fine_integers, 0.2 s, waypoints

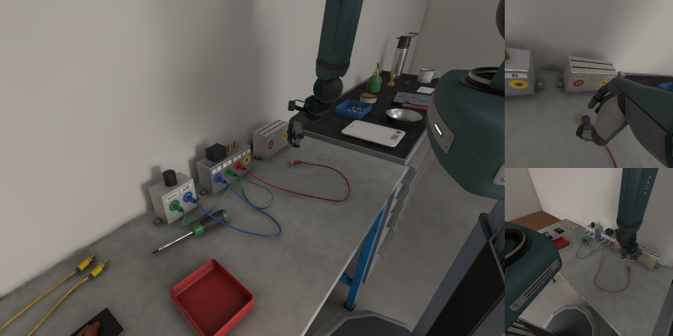R 456 -253 81, 12 25 -96, 53 -83 -15, 9, tips 17 30 106, 18 64 108, 7 44 74. Base. Camera 248 514 504, 35 -76 -54, -91 -41 -2
45640,-25290,8062,-28107,-7915,-2755,933,1749,2961,10649,1778,6411,10776,665,4376,7400,0,0,0

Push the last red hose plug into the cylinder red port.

43572,-28832,3859,-29114,-11505,-1482,812,1770,3014,10603,1757,6377,10782,664,4377,7411,25,-1,-6
